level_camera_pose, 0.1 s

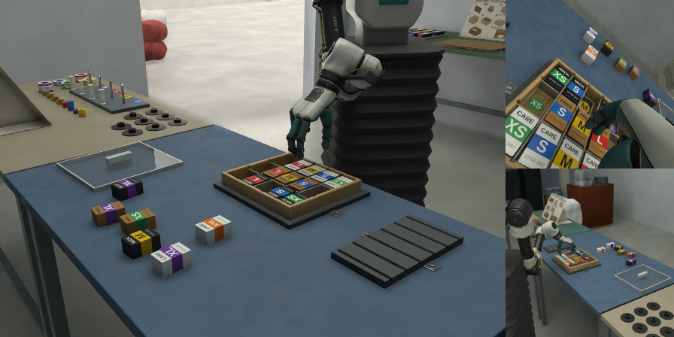R 130 407 1122, -1 100 1, -79 0 -61, 71, tips 15 4 125, 24 90 125, 7 90 126, -10 41 63, -21 39 59. Base. Camera 499, -1 38 93, 100 2 0
R533602531499600501421500439071t500500500i500500500m500500500r500500500l500500500 B500500500

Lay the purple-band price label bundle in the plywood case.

R533601531499600501421500439070t500501500m500501500r500500501l500500501 B502496505
